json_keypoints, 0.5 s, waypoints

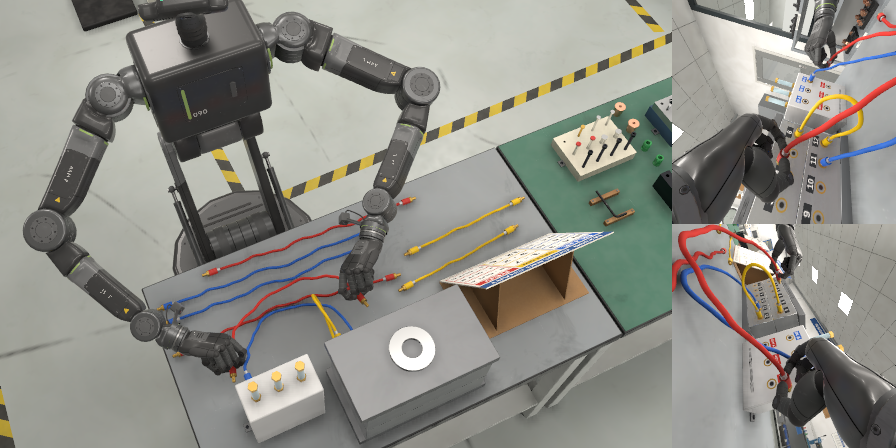R 625 -186 94, 73 22 -65, 18 85 49, 4, tips 18 33 106, 18 59 108, 7 45 63, -10 43 56, -22 42 51. L 604 137 158, 74 -16 -65, -27 82 -51, 3, tips 16 -34 106, 22 -59 109, 6 -45 63, -10 -43 56, -22 -42 51. Base. Camera 1213 -183 1745, -45 19 -87, 41 91 -1
{"right": {"points": [537.7, -212.8, 172.0, 622.8, -196.1, 88.2, 627.0, -175.7, 100.0], "thumb": [18.0, 33.1, 106.1], "index": [18.2, 59.3, 107.5], "middle": [6.8, 44.7, 62.9], "ring": [-10.0, 42.6, 55.9], "little": [-21.8, 41.8, 51.1]}, "left": {"points": [514.3, 156.2, 235.3, 600.6, 146.3, 151.7, 606.7, 127.6, 163.5], "thumb": [15.9, -34.1, 106.2], "index": [21.5, -58.8, 108.7], "middle": [6.1, -45.3, 62.7], "ring": [-9.9, -42.6, 56.0], "little": [-21.9, -41.6, 50.9]}, "base": [0.0, 0.0, 0.000]}

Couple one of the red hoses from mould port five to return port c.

{"right": {"points": [545.7, -212.3, 132.1, 630.2, -171.9, 56.4, 630.2, -155.5, 67.8], "thumb": [18.0, 38.3, 103.7], "index": [19.5, 52.8, 104.3], "middle": [6.8, 44.8, 62.9], "ring": [-9.5, 41.4, 56.6], "little": [-21.2, 40.9, 51.8]}, "left": {"points": [541.5, 149.6, 201.9, 626.9, 111.4, 126.0, 627.3, 94.9, 137.4], "thumb": [20.8, -47.2, 99.2], "index": [21.1, -44.7, 100.4], "middle": [6.1, -45.4, 62.7], "ring": [-10.0, -42.8, 55.7], "little": [-21.3, -41.8, 51.6]}, "base": [-0.1, -0.4, 0.000]}
